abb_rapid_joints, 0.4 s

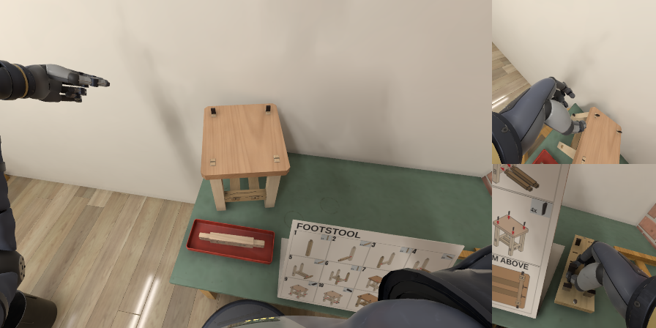R joints -25 23 69 37 95 -69 -83, 90 -595 33, 32 32 -89, 87 -47 14, 0, tips 18 38 123, 18 56 127, 7 45 63, -10 43 56, -22 42 51. L joints 44 26 -8 94 52 -82 77, 662 201 524, 22 -86 -45, -83 -41 38, 37, tips 15 -11 125, 15 -82 125, 6 -43 74, -10 -40 66, -21 -39 59. Torso joints 880. Base. Head -14 54. Camera 122 -17 842, 58 -14 -80, -24 -97 0
T_ROB_R: MoveAbsJ [-25.2,23.1,69.1,37.3,95.5,-69.5,-83.4], vmax, fine, tool0;
T_ROB_R: g_MoveTo 0.0;
T_ROB_R: Set_thumb [18.1,37.8,122.8];
T_ROB_R: Set_index [17.9,55.8,126.9];
T_ROB_R: Set_middle [6.7,45.0,62.9];
T_ROB_R: Set_ring [-9.7,43.2,55.7];
T_ROB_R: Set_little [-21.5,41.9,50.8];
T_ROB_L: MoveAbsJ [44.0,26.4,-7.9,93.7,51.7,-81.9,76.6], vmax, fine, tool0;
T_ROB_L: g_MoveTo 36.7;
T_ROB_L: Set_thumb [15.0,-10.9,124.6];
T_ROB_L: Set_index [15.4,-81.8,125.2];
T_ROB_L: Set_middle [5.8,-43.3,74.0];
T_ROB_L: Set_ring [-9.6,-40.4,65.8];
T_ROB_L: Set_little [-20.9,-39.3,59.2];
Set_torso [880.1];
Set_base [0.0,0.0,0.0];
Set_head [-13.6,53.6];

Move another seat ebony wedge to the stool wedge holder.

T_ROB_R: MoveAbsJ [-25.2,23.2,69.1,37.0,95.5,-69.5,-83.5], vmax, fine, tool0;
T_ROB_R: g_MoveTo 3.2;
T_ROB_R: Set_thumb [18.1,34.9,123.9];
T_ROB_R: Set_index [19.2,59.2,127.3];
T_ROB_R: Set_ring [-9.8,43.4,55.5];
T_ROB_R: Set_little [-21.8,41.9,50.9];
T_ROB_L: MoveAbsJ [44.0,26.4,-7.9,93.8,51.7,-82.0,76.6], vmax, fine, tool0;
T_ROB_L: g_MoveTo 36.9;
T_ROB_L: Set_thumb [15.4,-10.6,124.5];
T_ROB_L: Set_index [16.1,-82.0,125.3];
T_ROB_L: Set_middle [5.8,-43.5,73.6];
T_ROB_L: Set_ring [-9.7,-39.9,65.2];
T_ROB_L: Set_little [-21.5,-39.4,58.7];
